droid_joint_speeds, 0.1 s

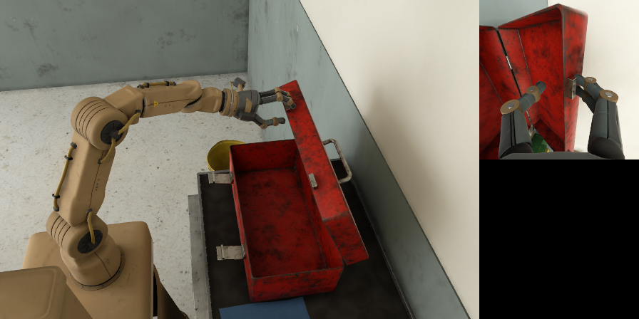R joints 49 23 93 -104 44 97, 274 -456 303, 2 -95 -31, 0 -31 95, 38, tips 0 -27 122, 10 26 123, -10 26 123. Torso joints 557. Camera -391 -255 886, 67 -10 -74, -14 -99 0

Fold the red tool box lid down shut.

[-0.40, -0.21, 0.56, -0.07, 0.54, 0.21, 0.58, 0.000, -0.019, 0.000, 0.000, 0.024, -0.005, 0.000, 0.000, 0.000, 0.000]
